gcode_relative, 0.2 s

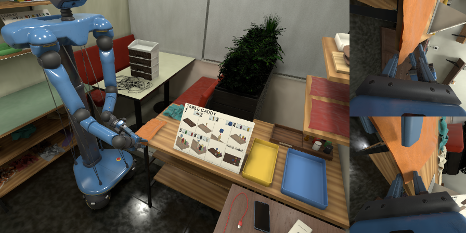R 601 -76 3, 17 80 -57, 12 56 82, 30. L 498 -81 17, 91 0 -42, 42 1 91, 50. Base. Camera 1253 -887 915, -39 73 -56, 87 48 2

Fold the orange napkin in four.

T1 G91 G1 X0.1 Y1.3 Z1.7 A0.0 B0.0 C0.0 S19.1
T2 G91 G1 X-3.0 Y0.9 Z-3.8 A0.0 B0.0 C0.0 S28.2
